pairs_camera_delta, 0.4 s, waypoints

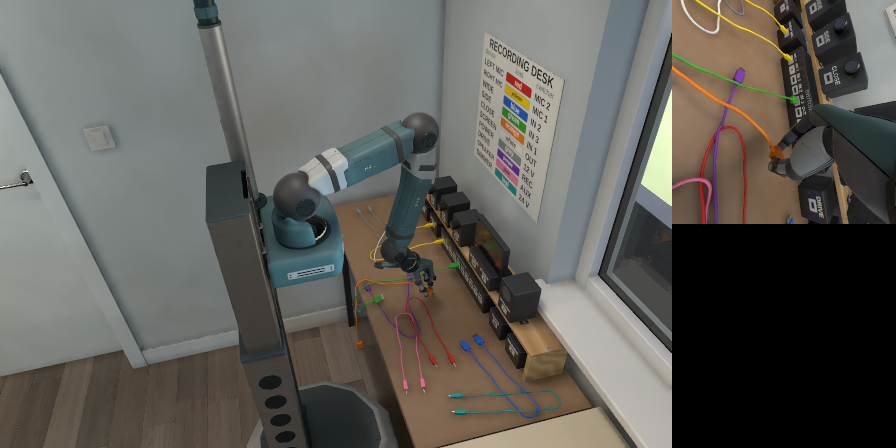R 290 205 1581, 31 89 34, 63 -46 62, 7, tips 14 30 125, 16 60 126, 7 44 63. Base. Camera 1219, -9 -79 -60

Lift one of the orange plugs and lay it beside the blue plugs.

position x=-7 y=-68 z=-52 rotation rx=-1.4 ry=-2.6 rz=+10.3 grip=-7 thumb thumb_x=+2 thumb_y=+19 thumb_z=-6 index index_x=+2 index_y=-17 index_z=-7 middle middle_x=+0 middle_y=+0 middle_z=+0 | base forward=+1 left=+0 turn_left=+0.0
